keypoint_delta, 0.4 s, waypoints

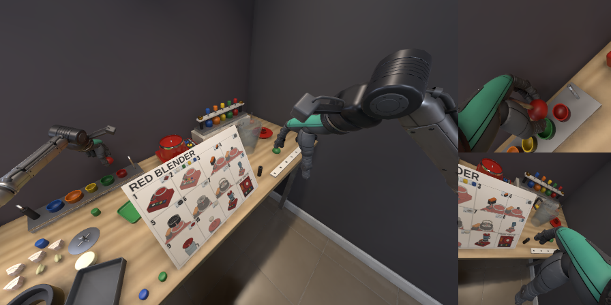R 154 247 287, -1 100 -1, -26 1 97, 96, tips 15 -12 123, 23 106 124, 6 106 125, -10 40 66, -21 39 60. L -531 444 496, 1 100 2, 54 1 -84, 35, tips 15 -21 125, 24 -71 125, 6 -72 126, -10 -43 56, -22 -42 51. Base. Head 0 36. Camera 575, 0 63 78, 100 0 0

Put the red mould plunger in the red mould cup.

R500500500t500500500i500500500m500500500r500500500l500500500 L499548500492500515508499489t500488497i499506499m500505498r500500500l500500500 B500500500 E499499
